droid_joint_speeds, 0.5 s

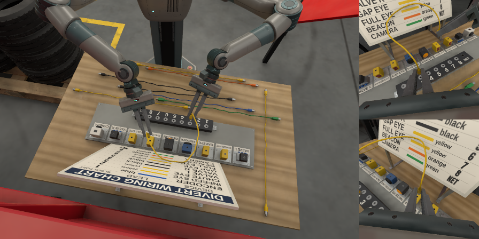R joints 114 22 -123 90 -111 40 66, 827 -72 993, 67 21 -71, 31 -95 1, 13. L joints 104 42 -107 108 -115 45 49, 739 123 975, 60 -36 -71, -52 -85 0, 13. Torso joints 632. Base. Camera 1110 37 1773, -40 3 -92, 2 100 2

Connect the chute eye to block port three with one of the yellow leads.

[-0.02, 0.00, 0.00, -0.01, -0.03, -0.01, 0.02, 1.00, -0.02, 0.00, -0.02, 0.00, -0.03, -0.02, 0.02, 1.00, -0.002, 0.000, 0.000, 0.000]
